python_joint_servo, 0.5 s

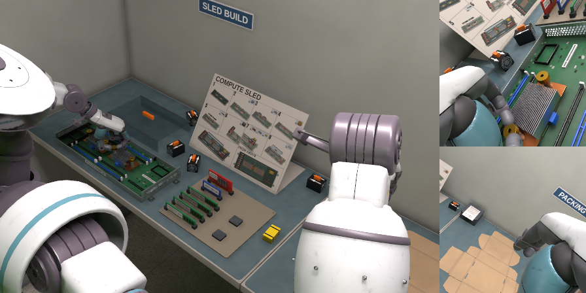R joints 2 81 62 119 90 -103 21, 429 -546 531, 0 0 -100, 100 0 0, 119, tips 21 -14 152, 30 130 154, 6 130 155. L joints 110 80 -122 104 93 -27 -15, 605 461 38, -1 1 -100, -84 55 1, 5, tips 28 -39 133, 27 -74 136, 9 -55 79. Torso joints 528. Base. Camera -206 -756 1133, 60 52 -60, 67 -75 2
right.servo_j([0.041, 1.410, 1.084, 2.077, 1.576, -1.797, 0.370])
right.gripper.move(0.119)
right.move_thumb(0.021, -0.014, 0.152)
right.move_index(0.030, 0.130, 0.154)
right.move_middle(0.006, 0.130, 0.155)
left.servo_j([1.926, 1.391, -2.131, 1.815, 1.625, -0.479, -0.257])
left.gripper.move(0.005)
left.move_thumb(0.028, -0.039, 0.133)
left.move_index(0.027, -0.074, 0.136)
left.move_middle(0.009, -0.055, 0.079)
torso.move(0.528)
base.move(0.000, 0.000, 0.000)

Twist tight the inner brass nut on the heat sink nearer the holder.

left.servo_j([1.924, 1.390, -2.129, 1.811, 1.638, -0.479, -0.272])
left.gripper.move(0.016)
left.move_thumb(0.027, -0.030, 0.134)
left.move_index(0.027, -0.083, 0.136)
left.move_middle(0.009, -0.055, 0.083)
